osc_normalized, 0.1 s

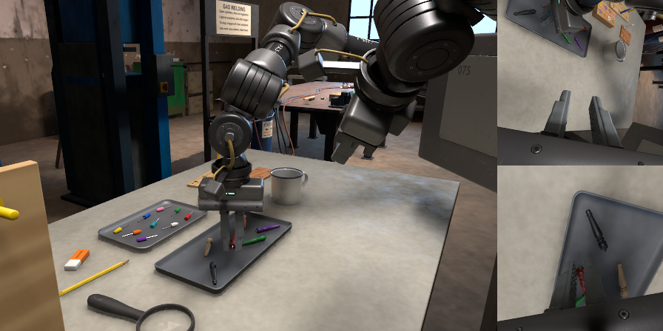R 583 -17 54, 0 1 -100, 98 -22 0, 11. L 440 119 267, 0 -71 -71, -52 -61 60, 26. Base. Camera 654 610 397, -15 -94 -29, -99 16 0

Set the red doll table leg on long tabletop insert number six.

[-0.025, 0.002, 0.071, 0.045, -0.010, 0.152, 0.83, 0.000, 0.000, 0.000, 0.000, 0.000, 0.000, 0.53, 0.000, 0.000, 0.000]
